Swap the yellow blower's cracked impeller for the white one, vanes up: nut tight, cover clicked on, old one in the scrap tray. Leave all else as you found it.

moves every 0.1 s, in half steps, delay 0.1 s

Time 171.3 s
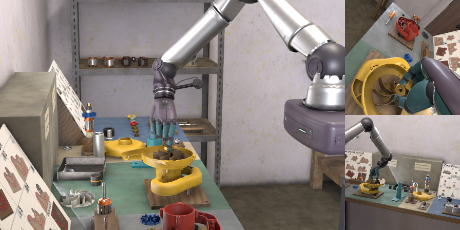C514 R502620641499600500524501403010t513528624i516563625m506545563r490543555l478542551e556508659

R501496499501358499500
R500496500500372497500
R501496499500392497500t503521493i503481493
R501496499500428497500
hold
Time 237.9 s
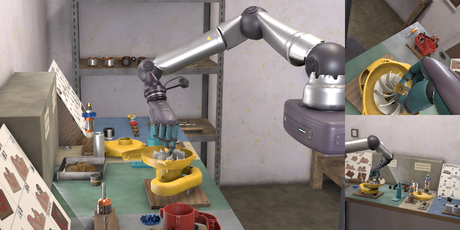C514 R502621641501600501531501405008t515531624i515565625m507545563r490543556l478542551e570534680

R502498496500562503500e564516528
R500498494501562501500
R499498496501562501500
R499498496500562500500
R499498496499564501500
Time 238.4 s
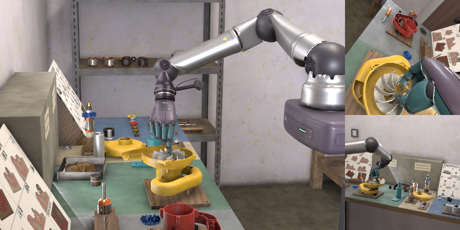C514 R502621641501600501489501401008t511531624i516564625m507545562r490543556l478542551e581534684

R497498497499564501500e548474505
R497498497500564503500t515546472i510455472e548482505
R499498496501562501500
R499496496501560501500
R500496497500544500500t518546472i510456473
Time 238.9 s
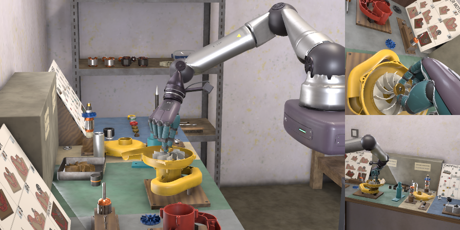C514 R502621641501600501448501415007t507532623i516563624m507545562r490543556l478542551e590528684

hold
Rt513542475i510457473
Rt509524485i509460474
R516502496500500500500t508521487i509460474
Rt504485510i499508503m500499512r500497510l501497509
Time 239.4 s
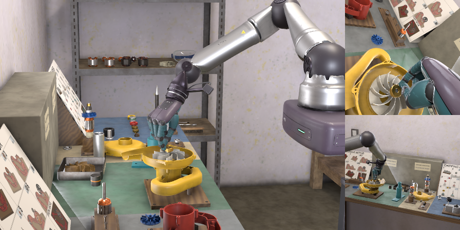C514 R500620641500600500435500424000t511555615i516558623m507545562r490543556l478542551e590525683

Rt504487509
hold
R511502501t506495503i502488496m500500505r500500502l500500501
R511494501t508512493i506468486m500500501r500500498l500501498
R511490498t510526481i509456473m500500497r500500497l501500497
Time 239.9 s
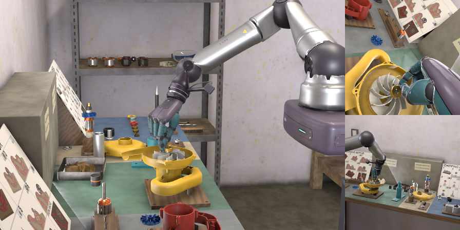C514 R500619641499600500435500424000t510555618i516561625m507544571r490540566l479539559e591525683

R510490499t511528479i509458472r500500497l501500497
Rt505485507i499505502m500499500r500500499l501500500
Rt506495504i500496499m500499505r500500503l500500503
Rt506487506i498508503m500499505
Rt506493504i499502502
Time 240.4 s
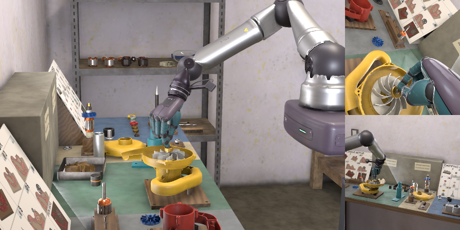C514 R502618641500600500435500424000t509550620i517555624m507544572r490540564l479539558e592524683

R500500497500500500500i499501502
Ri499500502
Ri499498501
Rt504501500i500496500
Rt507522491i504480491m500500499r500500499l500500499
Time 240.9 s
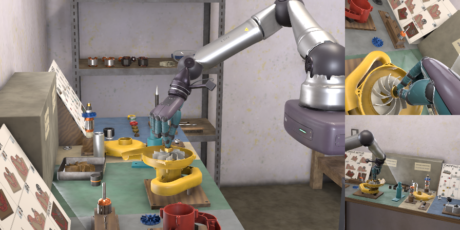C514 R502617641500600499435500424000t511542624i517552626m506544574r490540566l479539559e592524683

Rt509536480i507467479m500500497r500500498l500500498
R500502500500494500500t507529486i505475485
R500500500500486500500t508503497i501499497m500499500r500500499l501500500
R503496500500474500500t506472505i496531507m500500502r500500502l500500502
R504496499501464501500t506467505i496535507
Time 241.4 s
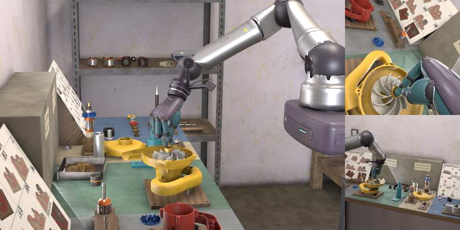C514 R501618641500600500438500421000t509551619i519540619m506544572r490540564l479539558e591526684

R503496497501456501500i496533507m500500502
R501498499501452501500
R501498499500450500500
R501496499500450500500
R501496499500450500500
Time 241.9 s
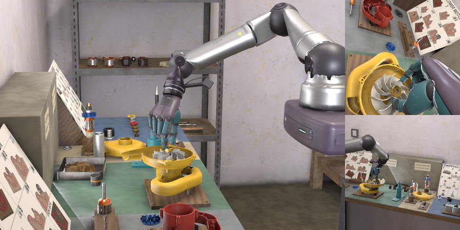C514 R502617641500600500466500406024t515520625i515574625m506544574r490540566l479539560e587533685

R501496499500448500500
R501498499500448500500
R501498499501448499500
R504496499501450499500
R503496497500450500500
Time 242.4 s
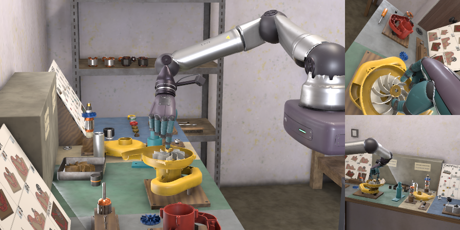C514 R502617641500600500501500400024t515519625i515574625m506544574r490540566l479539560e579537684

R503496500500452500500
R501496499500454500500
R501498499500458500500
R503498497500466500500
R504504499500476500500
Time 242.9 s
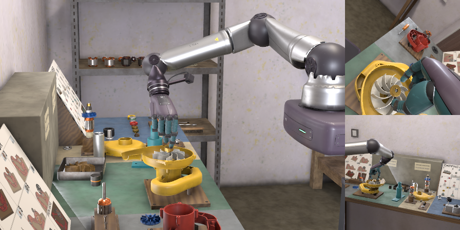C514 R502616641499600500534500406024t515519625i515574625m506544574r490540566l479539560e571539682

R504512499
R503522500
R503526500
R501520499
hold
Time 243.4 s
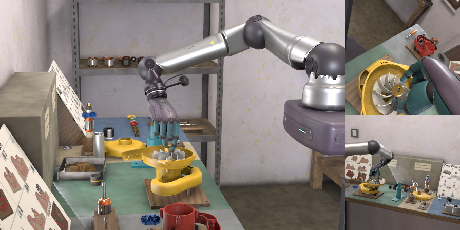C514 R502620641500600500541500409024t515519625i515574625m506544574r490540566l479539560e569541681

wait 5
R504500499
hold
hold
hold
Rt500507500i500495500
hold
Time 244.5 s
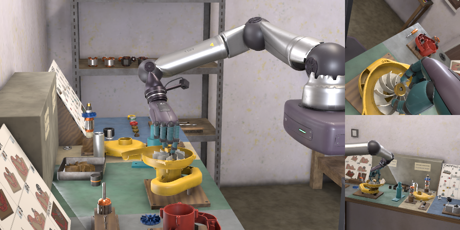C514 R502621641499600500541500409024t515520625i515574625m506544574r490540566l479539560e569542681

Rt500502500i500495500
Ri500494500
Ri500494500
Ri500493500
R503500500i500493500
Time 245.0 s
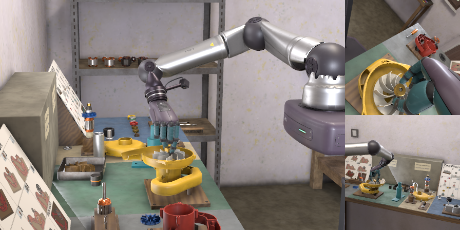C514 R502621641500600499541500409018t514522625i515567626m506544574r490540566l479539560e569542681

Ri501492500
Ri501491499
Rt501506499i501492498
Rt503526493i505473489m500500498r500500498l500500498
Rt505542482i509458476m500500497r500500497l501500497
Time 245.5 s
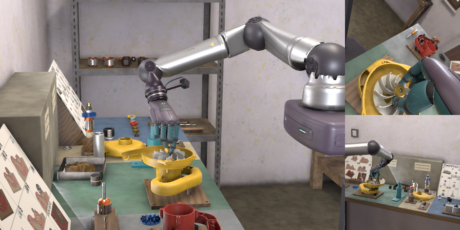C514 R502621641500600499541500409011t515527624i515562626m507544574r490540566l479539559e569542681

Rt506547475i511452467m500500497
Rm500500497r500500497l501501497
Rt507546474i512451466m500500497r500500497
R501500499503506500500t507544475m500500497r500500497l500500498
R501500499503514500500t506543476i512449465m500500497r500500497l500500498
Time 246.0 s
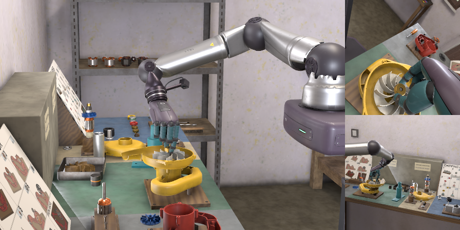C514 R502621641500600499540500408008t515531623i515564626m507544569r490540561l479540555e569542681

R503500497501522501500
R503500497501528501500m500500497r500501497l500501498
R501500499501530501500
R500500497500530500500t509543476m500500497l500501498
R500500497500530500500i511450468r499501499e528498510
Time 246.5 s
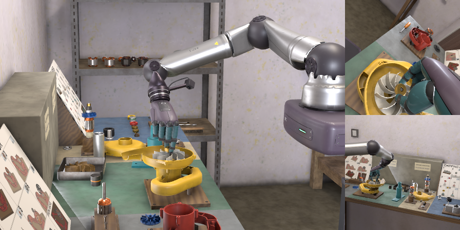C514 R502621642500600500523500403008t511531623i516564625m507544565r491541557l479541552e574541683

R500500497501532501500
R499500496501532501500t513543476m500501499r499501499
R497500497501532501500
R497500497501532501500
R497500497501530501500
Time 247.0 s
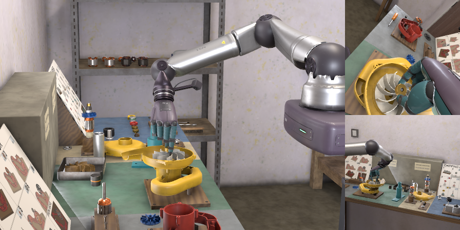C514 R503621641501600500502500400008t508531622i517564625m507545563r490542556l478541551e579539684

hold
Rt517543476r500501499
hold
hold
R500500497500500500500t517543475i510451469r500501500
hold
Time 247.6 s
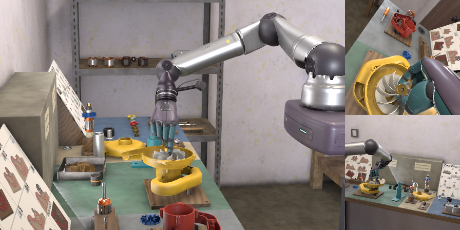C514 R503621641501600500494500400008t509531623i517563625m507545563r490543556l478541551e581539685

hold
Rt517543475i511451469
R501498499500500500500
hold
Rt498534479i511452469
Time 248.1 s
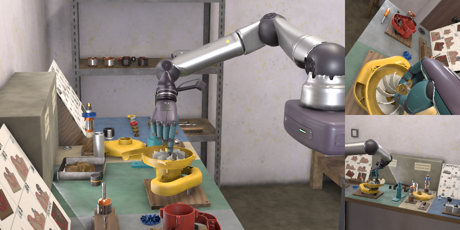C514 R504621640501600498495498400000t526557612i516556624m507545563r490543556l478541551e581539685

R495498513t494507497i510459471
Rt493505499i509461472
Rt494505498
Rt495504497i508462471
Rt494494503i505474483m500500502r500499502l500500501
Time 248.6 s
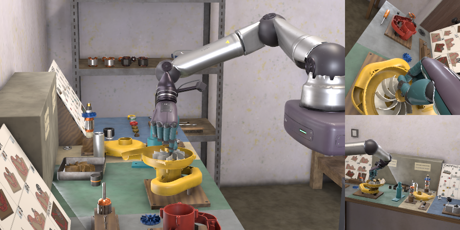C514 R503621639501600499495499400000t528563609i517553623m507545563r490543556l478541551e581539685

Rt490471513i499501498m500499507r500499504l501499503
Rt491457516i496523502m500499506r500497507l501498507
Rt492457514i496527502m499499508r500498507
Rt492460509i497523501r500499505
Rt489468503i499508500l500500502
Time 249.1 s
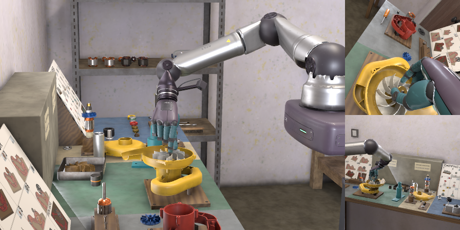C514 R503621642501600499494499400025t521521625i513579625m506543573r490540564l479539558e581539685

Rt493490500i500499500m500500502r500500502
R503494497t498503499
R500480497503502503500t500508499i501497500
R497464500
R493450507501498501500t500503500i501498500
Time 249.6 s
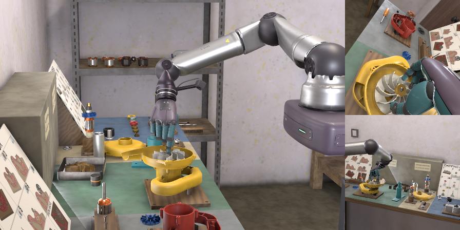C514 R502619641500600500494500400029t516516624i514578625m506543574r490540566l479539559e581537685

R488444514500488497500t500502500
R482442522501470489500
R478444526502452482500
R473448533504436478500i500498501
R470456538507426475500
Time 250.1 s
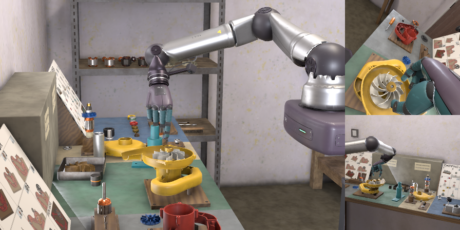C514 R499608646507600502516501401027t516518624i515576625m506543574r490540566l479539559e571534681

R468464542510422472500
R468472545514420474500
R468480545517422474500
R471486545519422477500e394490407
R471490548522422480500e402462392
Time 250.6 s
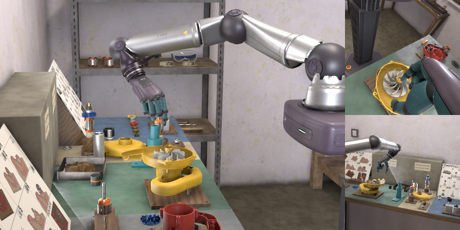C514 R493603656519597517565501424026t516518624i515575626m506543574r490540566l479539559e547535666

R469490550524420481500e416452387
R469488552526420484500e434456398
R472488552529418487500e452458414
R473490554530418492500e472458436
R473492554531418493500
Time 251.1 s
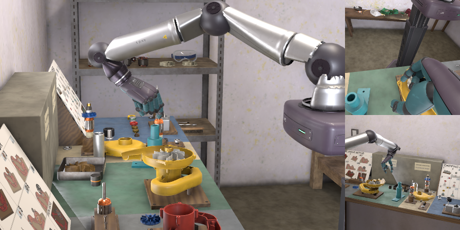C514 R486601668512589543596501471026t516518624i515575626m506543574r490540566l479539559e535526647

R475494555531418496500
R473498557530418500500
R470502565530420503500
R465510575527424506500
R455522587520442507500
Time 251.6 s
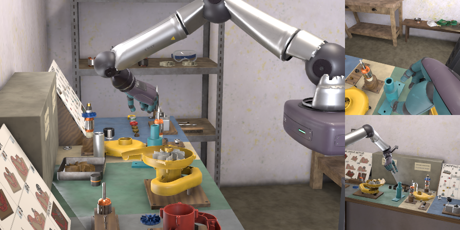C514 R479601681483578560597501526026t516518624i515575626m506543574r490540566l479539559e537517644

R447536597511466503500
R440554601
R440570598
R446580587
R457580574
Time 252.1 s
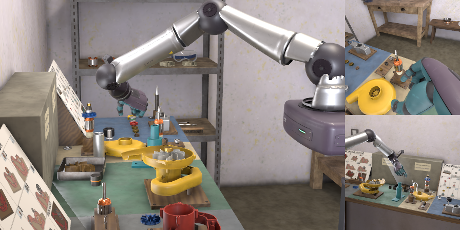C514 R466611700474575560592501539026t516518624i515575626m506543574r490540566l479539559e532532647

R466570558
R474556543
R485538528
hold
hold
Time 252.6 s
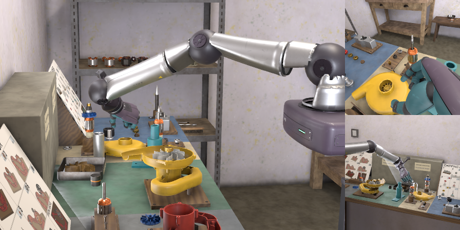C514 R461622709473575560592501540026t516518624i515575626m506543574r490540566l479539559e528549645

hold
hold
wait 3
R500498497
hold
hold
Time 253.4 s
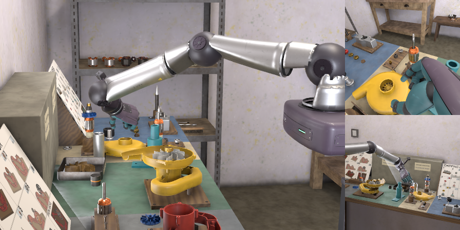C514 R461623709473575560592501540026t516518624i515575626m506543574r490540566l479539559e528550645

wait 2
R505506512501498501500t499491500i500509500
R507516523504496502500t499488500i500512500
R508524533506492503500
R508528536507490502500t500495500
R508526536508490503500
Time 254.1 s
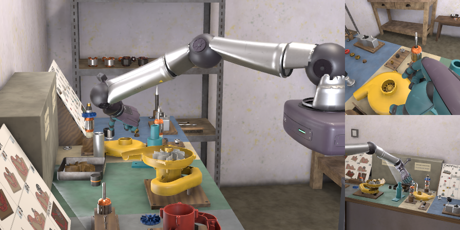C514 R461625713471574561591501542043t514507624i515586626m506543575r490540566l479539559e529552646

R510528537508490503500
R510526537508490503500
R508528536507490505500
R507526534506492503500
R507528531504494502500
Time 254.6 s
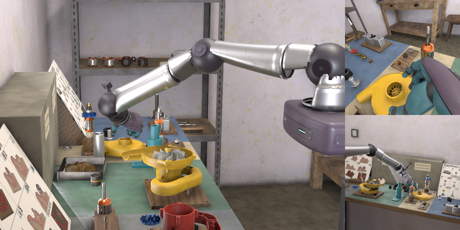C514 R462631721465570563587500549044t515506624i515587626m506543575r490540566l479539559e530555649

R506530527
R503532524
R502532517
R499532511501500501500
R500522506
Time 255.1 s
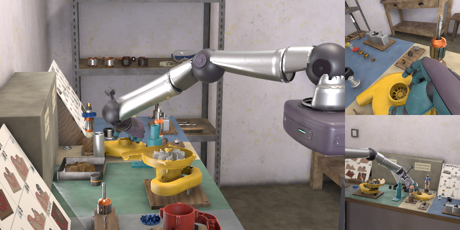C514 R463638726464569563586500550044t515506624i515587626m506543575r490540566l479539559e530565648

hold
hold
hold
hold
Rt500513500i500490500
hold
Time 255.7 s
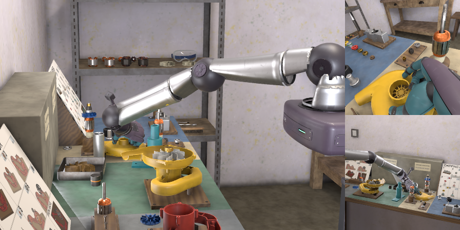C514 R462640727463568563586500550043t515506624i515587626m506543575r490540566l479539559e530568647

Rt500511500i500490500
Rt500509500i500487500
Rt501504499i501492499m500500499r500500499
Rt502520495i503477494m500500497r500500497l500500498
Rt504536488i506464486m500500497
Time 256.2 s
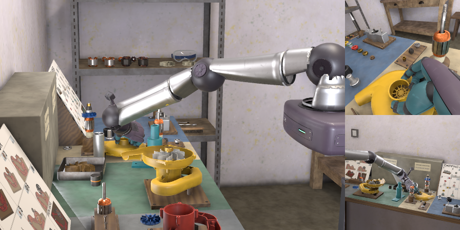C514 R462640727463568563586500550028t515516625i515576626m506543574r490540566l479539559e530568647

Rt504542486i506462485m500500497r500500497l501500497
R503488497t503543485i502460484m500500497r500500497
R504474499t504542485i499460483m500500497r500500497l501501498
R501446499t506543484m500500497r500500497l500500498
R504420499i506461484m500500497r500500497l500500498
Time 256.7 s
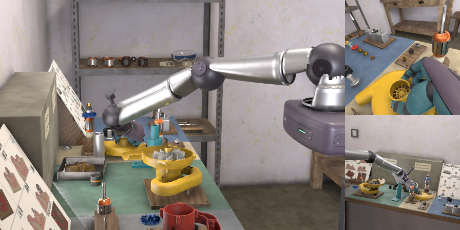C514 R462638727463568563586500550026t515517624i515574625m506543569r490540561l479540555e530564649

R504396496
R506376492t504542485m500500497r500501498l500501498
R509362483
R515358472
R522360459t504543484i505460484m500501498r500501498l500501499
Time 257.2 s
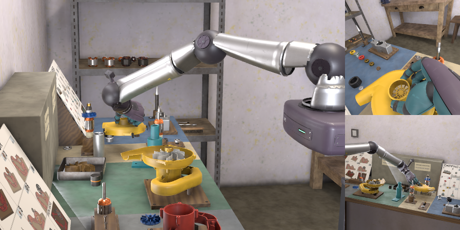C514 R463616726463568563586500550026t516517624i516574625m506543565r490541558l479541552e534540652

R530368443
R537378428
R542388416t504542484m500501499r499502499l500501499
R548400405500498500500
R553410395500492500500
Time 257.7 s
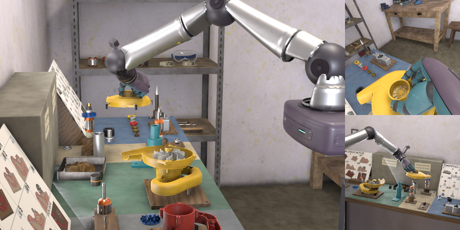C514 R469591713463568563586500551027t516517624i514574625m506545563r490542556l478542551e542514649

R558420391500484500500
R562428387500474500500
R564436383501466501500
R567444380501462501500
R567450377501460501500t503542485
